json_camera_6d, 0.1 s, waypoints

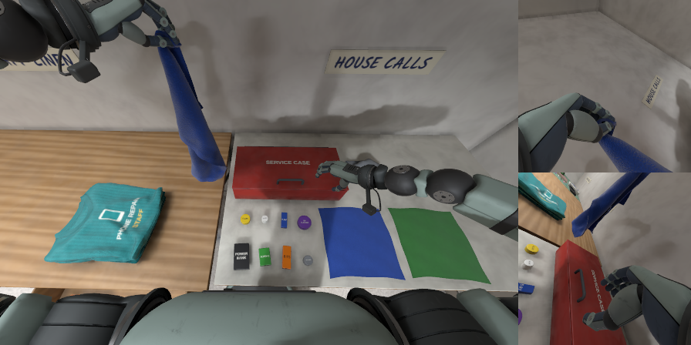R 219 30 571, -19 40 89, -70 -69 17, 52, tips 12 7 104, 18 72 105, 3 72 105, -11 73 102. L -170 -250 337, 49 -1 87, -51 81 29, 0, tips 11 -40 102, 19 -47 106, 3 -50 106, -11 -41 102. Base. Head 0 55. Camera 1518, 0 -57 -82
{"right": {"position": [0.219, 0.030, 0.571], "rotation": [-0.689, 0.595, -0.415, -0.700, -0.695, 0.166], "gripper": 0.052, "thumb": [0.012, 0.007, 0.104], "index": [0.018, 0.072, 0.105], "middle": [0.003, 0.072, 0.105], "ring": [-0.011, 0.073, 0.102]}, "left": {"position": [-0.170, -0.250, 0.337], "rotation": [0.711, 0.584, -0.391, -0.505, 0.812, 0.293], "gripper": 0.000, "thumb": [0.011, -0.040, 0.102], "index": [0.019, -0.047, 0.106], "middle": [0.003, -0.050, 0.106], "ring": [-0.011, -0.041, 0.102]}, "base": [0.000, 0.000, 0.000], "head": [0.000, 0.960]}

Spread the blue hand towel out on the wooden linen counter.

{"right": {"position": [0.219, 0.030, 0.571], "rotation": [-0.685, 0.599, -0.415, -0.704, -0.691, 0.163], "gripper": 0.052, "thumb": [0.013, 0.007, 0.104], "index": [0.018, 0.072, 0.105], "middle": [0.003, 0.072, 0.105], "ring": [-0.011, 0.073, 0.102]}, "left": {"position": [-0.160, -0.246, 0.321], "rotation": [0.710, 0.585, -0.393, -0.501, 0.811, 0.302], "gripper": 0.000, "thumb": [0.016, -0.059, 0.091], "index": [0.017, -0.031, 0.098], "middle": [0.004, -0.039, 0.101], "ring": [-0.011, -0.043, 0.102]}, "base": [0.000, 0.000, 0.000], "head": [0.000, 0.957]}
